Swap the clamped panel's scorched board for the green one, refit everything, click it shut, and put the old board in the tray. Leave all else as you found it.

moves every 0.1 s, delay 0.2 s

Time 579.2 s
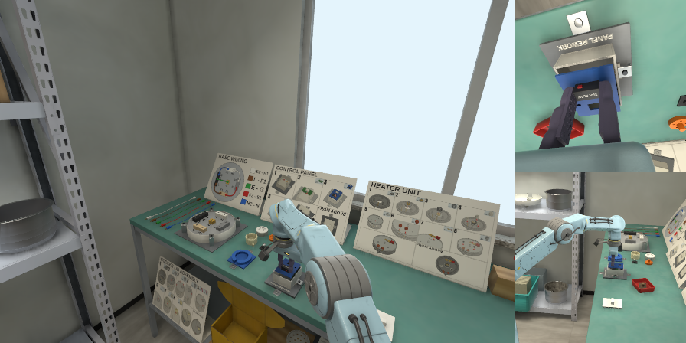C518 R521639415499600500418500557027e536581335

R500503499
R500507499501500500500
R500509500
R500510500
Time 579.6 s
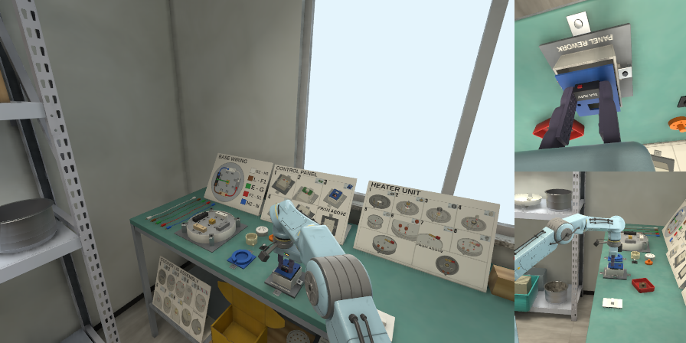C518 R521641415499600500418499557027e536580335

R500511500
R500510500
R500509500
R500509500
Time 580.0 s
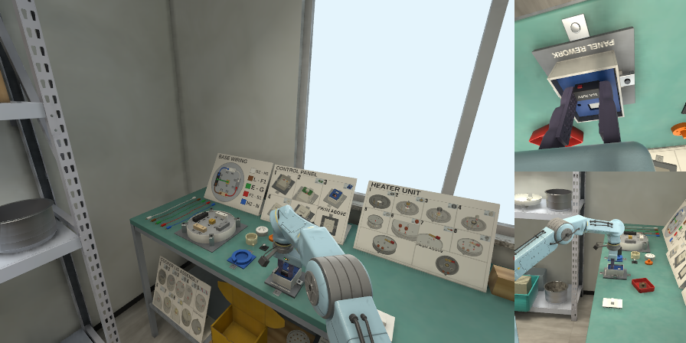C518 R521645415499600501418499557027e536581335

hold
R500502500
hold
hold
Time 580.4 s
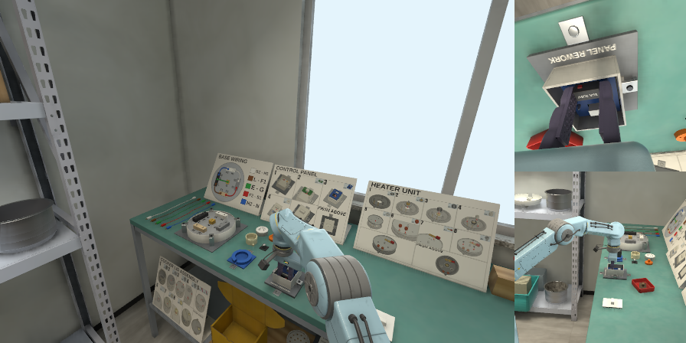C518 R521647415500600500418499557027e536582336

R500501500500500500510
R500501500500500500507
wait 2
R500499500
R499498501
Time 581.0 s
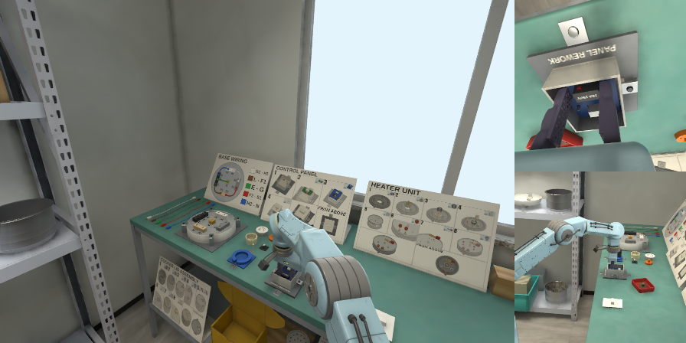C518 R521647415500600500418500557034e536582336

R499490501
R500479500
R509474493500500500512
R525481483
